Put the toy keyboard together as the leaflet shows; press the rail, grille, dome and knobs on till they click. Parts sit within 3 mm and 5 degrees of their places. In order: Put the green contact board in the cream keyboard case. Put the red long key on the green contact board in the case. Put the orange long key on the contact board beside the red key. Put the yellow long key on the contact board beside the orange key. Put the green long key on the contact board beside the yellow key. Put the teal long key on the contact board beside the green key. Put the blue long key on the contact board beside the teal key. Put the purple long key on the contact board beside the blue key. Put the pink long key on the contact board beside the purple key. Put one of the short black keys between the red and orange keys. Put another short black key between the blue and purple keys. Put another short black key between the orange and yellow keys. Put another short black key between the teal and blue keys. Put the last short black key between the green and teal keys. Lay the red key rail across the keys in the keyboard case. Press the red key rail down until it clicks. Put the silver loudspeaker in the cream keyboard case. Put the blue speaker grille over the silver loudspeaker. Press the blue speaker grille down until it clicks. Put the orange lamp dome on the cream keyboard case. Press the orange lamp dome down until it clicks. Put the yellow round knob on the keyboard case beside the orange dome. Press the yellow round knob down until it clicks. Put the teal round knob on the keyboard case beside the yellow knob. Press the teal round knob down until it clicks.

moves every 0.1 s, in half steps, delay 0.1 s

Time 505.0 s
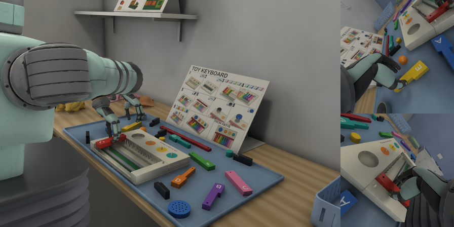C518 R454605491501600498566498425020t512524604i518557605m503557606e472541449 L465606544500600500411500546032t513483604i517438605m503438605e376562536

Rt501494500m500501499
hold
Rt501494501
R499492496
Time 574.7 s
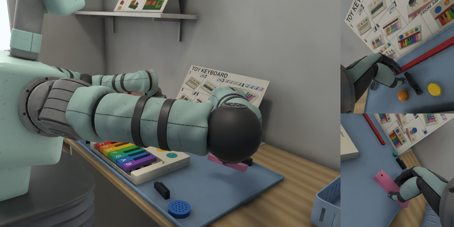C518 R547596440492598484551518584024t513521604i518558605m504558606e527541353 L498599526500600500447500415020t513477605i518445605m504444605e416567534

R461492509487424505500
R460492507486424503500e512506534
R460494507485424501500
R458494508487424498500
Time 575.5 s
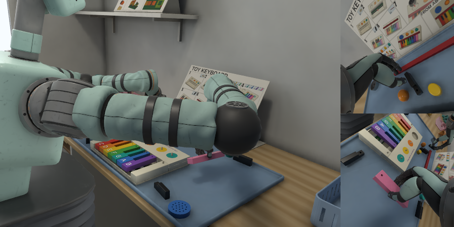C518 R531594442522593470446537575024t513521604i518558605m504558606e531544366 L498599526500600500447500415020t513477605i518445605m504444605e416567534

R458496502496424495500
R460496501497424497500
R461496503497426499500
R463496502500426500500
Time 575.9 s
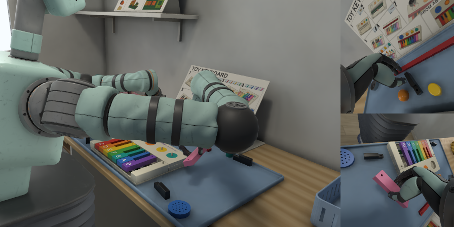C518 R523594443538591485415541532024t513521604i518558605m504558606e532546372 L498599526500600500447500415020t513477605i518445605m504444605e416567534

R462498500501424502500
R462498500499424504500
R464498500498424505500
R465498501498426505500
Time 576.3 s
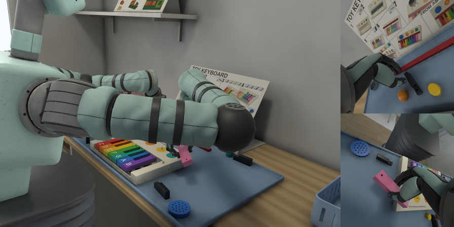C518 R515594445538592508410539480024t513521604i518558605m504558606e532548377 L498599526500600500447500415020t513477605i518445605m504444605e416567534

R465500503496426508500
R465500503494424508500
R465500503492426509500
R465500503490426508500
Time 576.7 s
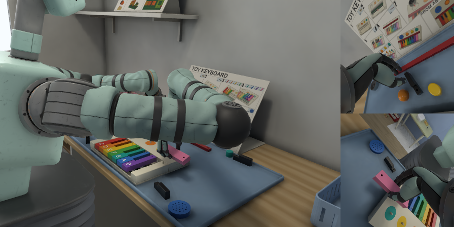C518 R508595446525594522430534437024t513521604i518558605m504558606e532549384 L498599526500600500447500415020t513477605i518445605m504444605e416567534

R466500505487426506500
R466500505485426505500e493468559
R464502506484426503500e490450563
R465502508484428501500e485444567
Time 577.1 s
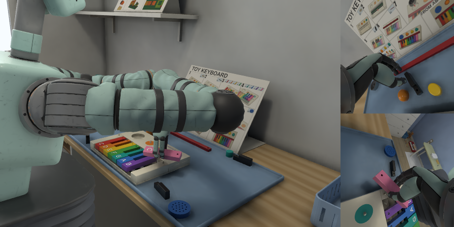C518 R499596447505598521482522404024t513521604i518558605m504558606e531546396 L498599526500600500447500415020t513477605i518445605m504444605e416568534

R465500508481428500500e476446572
R464502506482426498500e469454572
R464504506484428495500e466464569
R466510505485434493500e465472565
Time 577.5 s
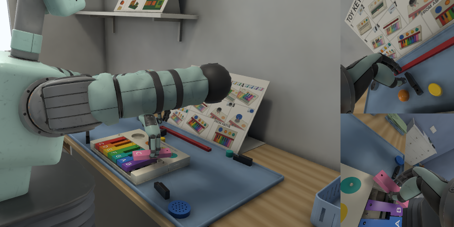C518 R492597448497600509530510405024t513522604i518558605m504558606e526534411 L498599526500600500447500415020t513477605i518445605m504444605e416567534

R476520504490452495500e469486551
R484524501495472498500e484508529
R493516498499486498500
hold
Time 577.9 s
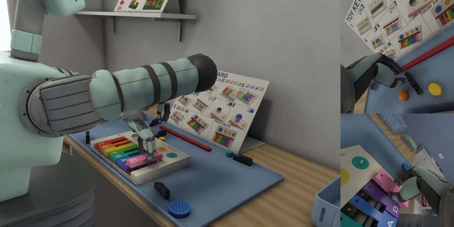C518 R487601449500600500563500422024t513522604i518558605m504558606e520531422 L497599526500600500447500415020t513477605i518445605m504444605e416568534

hold
hold
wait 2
Rt502515496i500490497m500492497
R501498497
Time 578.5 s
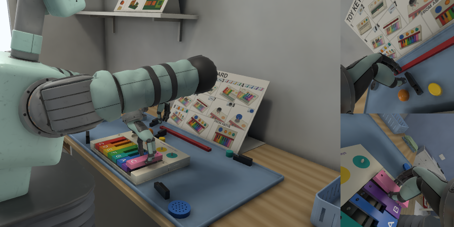C518 R487602449500600500565500424024t513522604i518558605m504558606e520531423 L497599526500600500447500415020t513477605i518445605m504444605e416568534

hold
hold
hold
R497498499498496501500
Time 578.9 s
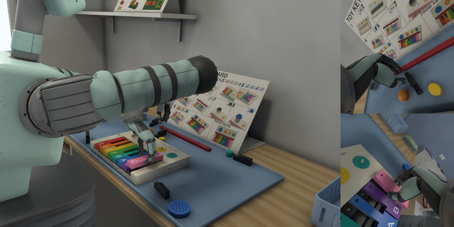C518 R487602449500600500565500424024t514521604i518558605m504557605e520532422 L498599526500600500447500415020t513477605i518445605m504444605e416568534

R497500499498494501500
R497502499500492500500
R499502496499492498500
R499502496
